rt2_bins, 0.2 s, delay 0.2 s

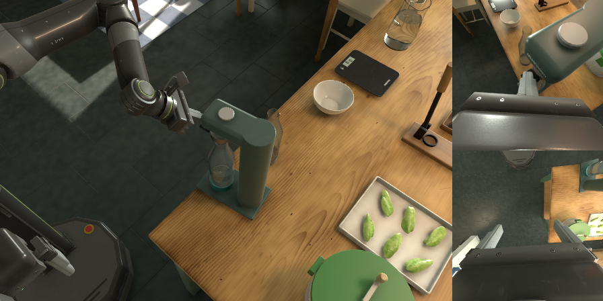R 598 81 631, 0 0 -100, 0 100 0, 110. L 400 580 323, 35 62 -70, 87 -50 0, 0. Camera 826 194 1097, -35 39 -85, 74 67 0

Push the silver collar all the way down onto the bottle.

0 128 128 128 128 128 128 0 128 128 119 128 128 128 255
